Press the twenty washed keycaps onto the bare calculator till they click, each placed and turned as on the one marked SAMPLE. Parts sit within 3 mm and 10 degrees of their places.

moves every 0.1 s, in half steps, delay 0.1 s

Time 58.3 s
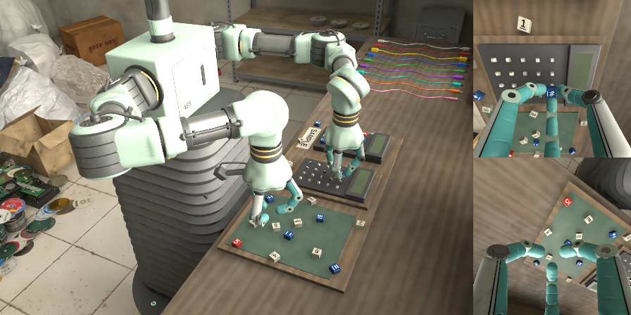C535 R506654414500600500547500588026t500479633i518510633m482510633e438594397 L556672470500600500600500503016t500516647i517490646m489493646e556616541

L500518500m502502499
L498518501t500497499i496503498m502501499
L499512503t500499500i499501500m501500500
Lt500501500i501500500m500499500
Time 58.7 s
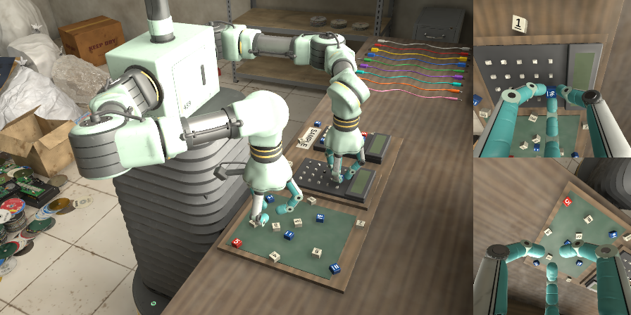C535 R506654414500600500547500588026t500479633i518510633m482510633e438594397 L556675470500600501600500501017t500516647i517490646m488493646e556618540

Lt500502500i502499500m498499500
L499498503t500504500i503498500m497498500
Li503498500m497498500
Lt500503500i502499500m496498500
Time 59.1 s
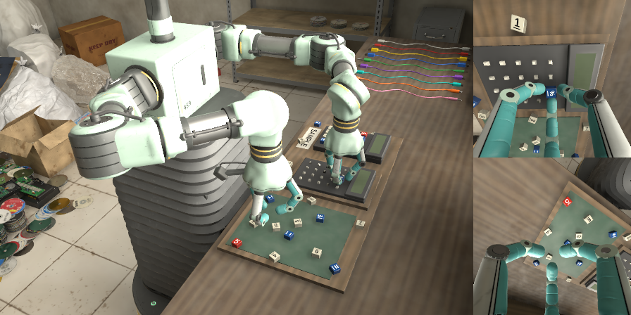C535 R506654414500600500547500588026t500479633i518510633m482510633e438594397 L556675470500600501600500501023t500519647i520488647m486491646e556618540

Li499501500m496498500
hold
hold
L499478503497502499500t500501500
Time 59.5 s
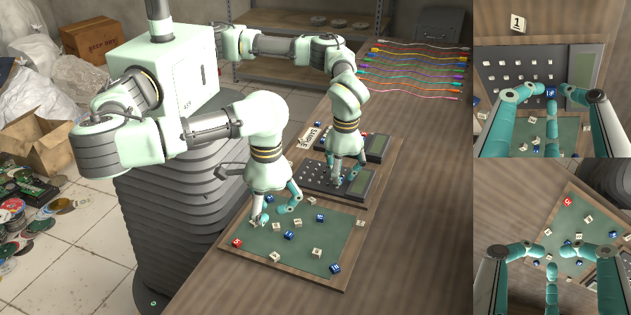C535 R506654414500600500547500588026t500479633i518510633m482510633e438594397 L556675470500600501600500501026t500521647i519489647m482489646e556618540

L499462507497498499500
L501464522497480499500
L501482543500456500500
L503502569500430500500
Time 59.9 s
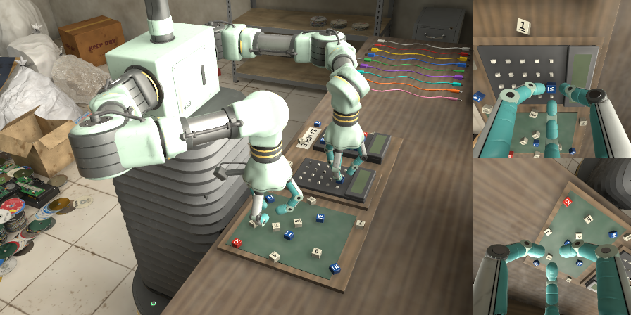C535 R506654414500600500547500588026t500479633i518510633m482510633e438594397 L556671473500600500599500514027t500521647i519489647m482489646e557616543

L504512587500410500500e527540574
L506516599500398500500e527548588
L506516602500392500500e523550588
L507516604500390500500e518554591
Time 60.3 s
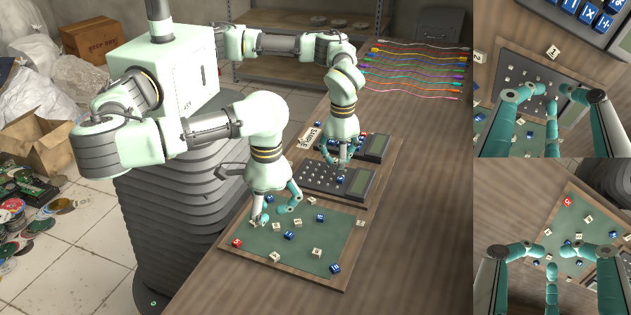C535 R507653414500600500547500588026t500479633i518510633m482510633e438595397 L557674489501600499576500565027t500522647i519489647m482489646e562622557

L505514597500396500500e512550585
L504512571500424500500e507536562
L501508540
L500504516
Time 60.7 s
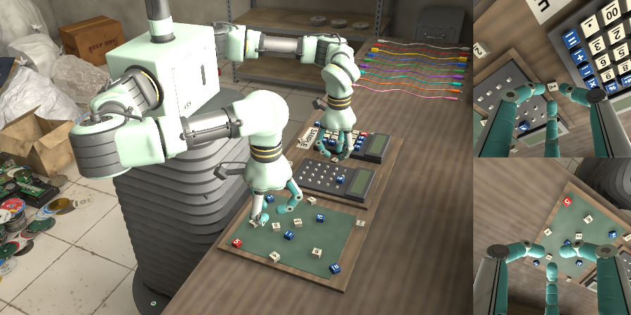C535 R507653414500600500547500588026t500479633i518510633m482510633e438594397 L558676499501600500545500589027t500522647i519489647m482489646e563629568

hold
hold
L499498503
hold
hold
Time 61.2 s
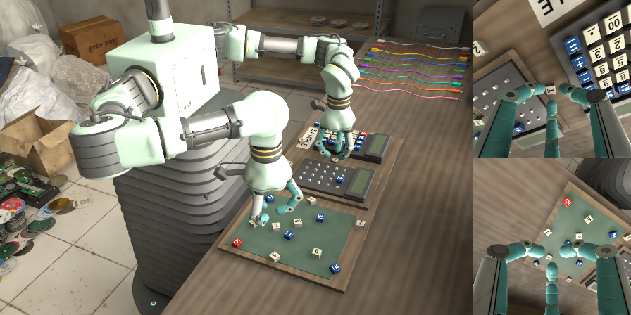C535 R507654414500600500547500588026t500479633i518510633m482510633e438594397 L558676499501600500544500590027t500522647i519489647m482489646e563629569

L499504503498498501500
L498512501499498503500
L496518502
L498520501
L499516503
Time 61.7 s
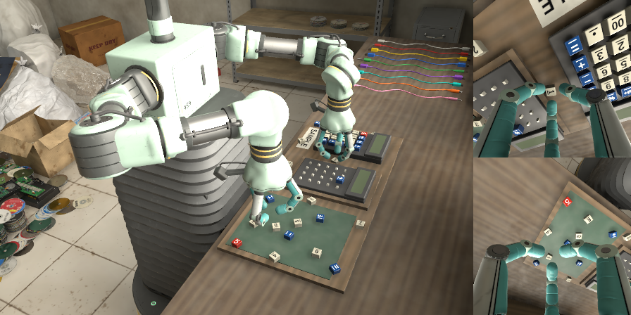C535 R507654414500600500547500588026t500479633i518510633m482510633e438594397 L558678499500600500543500590027t500522647i519489647m482489646e563631569

L499514503t500495500i496502500m503502500
Lt500494500m504503500
Lt500494500i496502500
Lt500494500i499500500m499500500
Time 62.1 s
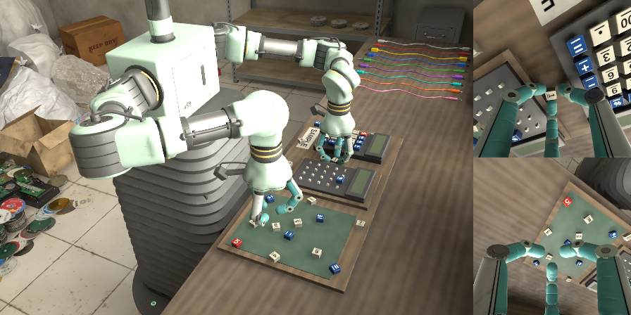C535 R507654414500600500547500588026t500479633i518510633m482510633e438594397 L558681499499600500544501590020t500517647i516491647m484491647e563632569

Lt500494500i500500499m499499500
Lt500498499i498501499m502501499
Lt500497498i493504497m508504497
Lt500499498i494504498
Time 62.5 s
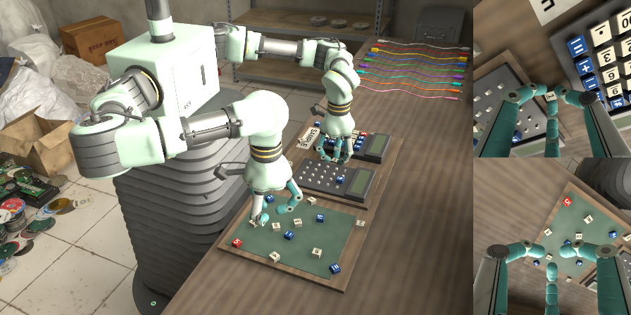C535 R507654414500600500547500588026t500479633i518510633m482510633e438594397 L558681499499600500544500590017t500512647i516491646m483491647e563632569

L499496503i495502498m505502498
L499486503t500498498m505502498
L496472502500502500500
L492456498500518500500t500498499
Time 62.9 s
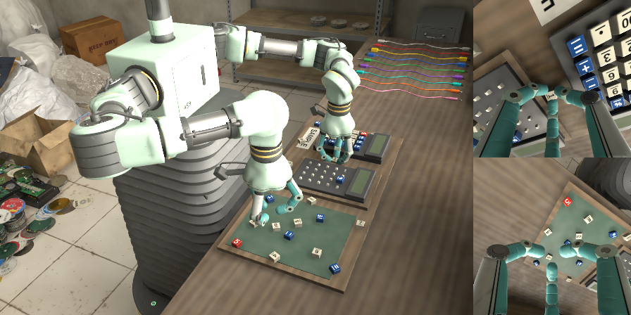C535 R507654414500600500547500588026t500479633i518510633m482510633e438594397 L558680499499600500543500590015t500512645i515492646m484492646e563631569

L487446493500538500500i495502498
L479454486499562498500
L473470483499580498500
L469486481500592500500
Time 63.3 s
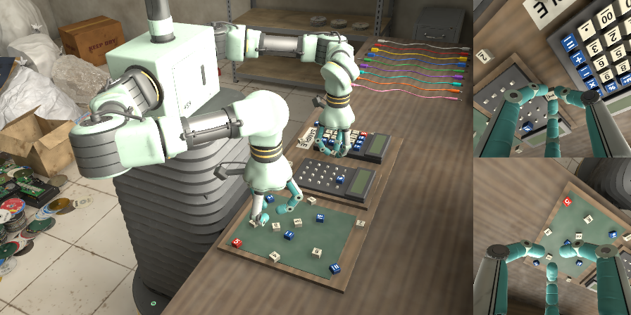C535 R507653414500600500547500588026t500479633i518510633m482510633e438594397 L556673498500600500562500578015t500513646i515492646m484492646e563624567

L468494479500596500500
L468498479500596500500
L468498479498598501500
L466494480498598501500m506501498
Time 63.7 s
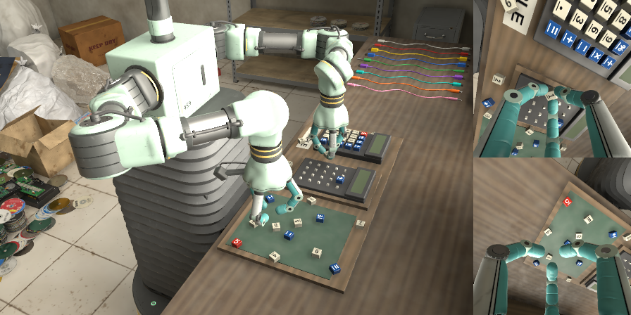C535 R507654414500600500547500588026t500479633i518510633m482510633e438594397 L551672494500600500593500536015t500513646i515492646m484492646e563620563

L469490481500592500500
L477492487500568500500i494503497
L487496493i495502498
hold
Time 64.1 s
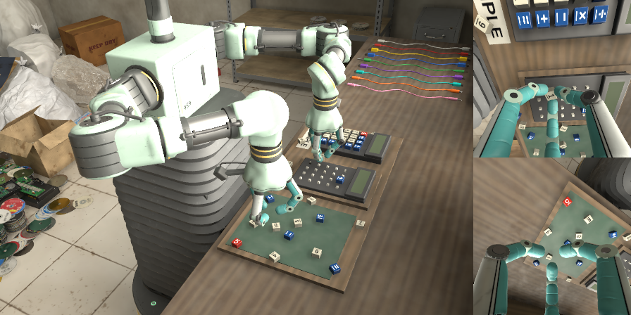C535 R506654414500600500547500588026t500479633i518510633m482510633e438594397 L546671491500600500599500488015t500513646i515493646m484492646e562616559

hold
Lt500499500
hold
hold
